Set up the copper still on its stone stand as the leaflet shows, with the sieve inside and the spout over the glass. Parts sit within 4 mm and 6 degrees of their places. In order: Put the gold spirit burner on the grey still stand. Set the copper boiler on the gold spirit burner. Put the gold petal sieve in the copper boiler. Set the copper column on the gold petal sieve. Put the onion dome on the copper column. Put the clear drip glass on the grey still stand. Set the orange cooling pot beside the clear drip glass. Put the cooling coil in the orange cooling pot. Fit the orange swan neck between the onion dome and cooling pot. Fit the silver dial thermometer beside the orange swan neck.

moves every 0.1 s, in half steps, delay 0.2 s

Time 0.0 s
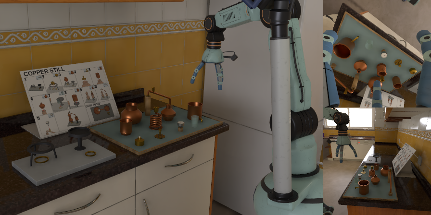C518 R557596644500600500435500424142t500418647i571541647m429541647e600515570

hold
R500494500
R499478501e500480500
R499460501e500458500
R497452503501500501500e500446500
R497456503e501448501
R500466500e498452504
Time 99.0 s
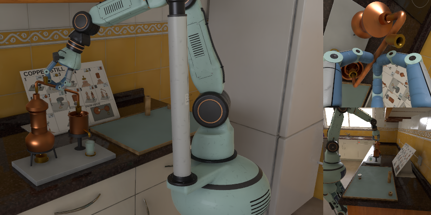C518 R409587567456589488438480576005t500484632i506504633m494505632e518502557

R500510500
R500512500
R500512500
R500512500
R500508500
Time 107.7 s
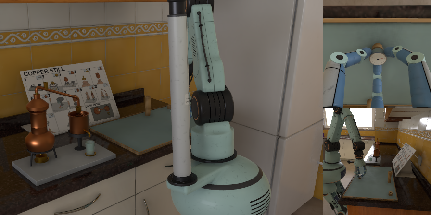C518 R526642640500600500403500475027t500480647i520512646m482511646e532509589

R481452488
R461442474
R441442461i489493495
R426448453t500509496i488492494m510494495
R422454451t500510496i486492494m511493495
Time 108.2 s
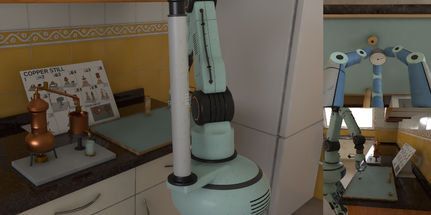C518 R522630638500600501403500475027t500480646i520512646m482511646e533504578

R421458450t500511495i486491493m512493494
R419458449
R416456446
R418458447
R418458447
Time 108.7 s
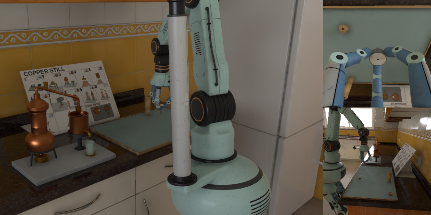C518 R501617624500600501403501475027t500480646i519511646m482511646e533500563

R418456447
R418456447
R418456447497500500500
R418456447
R416458449
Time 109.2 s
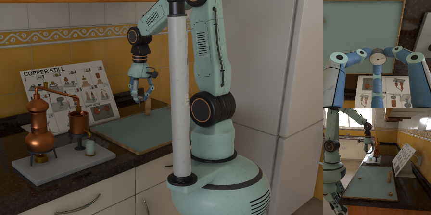C518 R479605609501600501403501475027t500480646i519511646m482511646e534499557

R416458449
R419458449
R418456447
R418458447
R419458449
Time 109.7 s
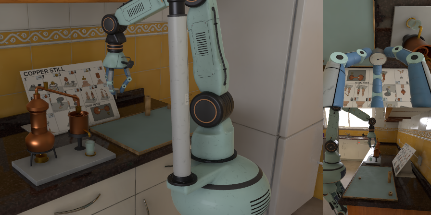C518 R457593595501600501403501475027t500480646i519511646m482511646e529500557

R419458449
R419458449
R419458449
R419458449
R418458447
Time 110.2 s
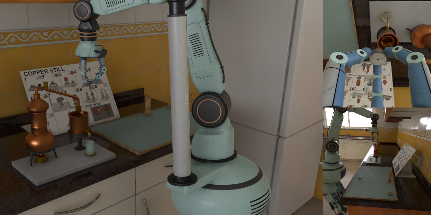C518 R435581581501600501403501475027t500480646i519511646m482511646e517503558

R422458449
R422460449
R425466451499500501500
R438482461
R457496473499500501500
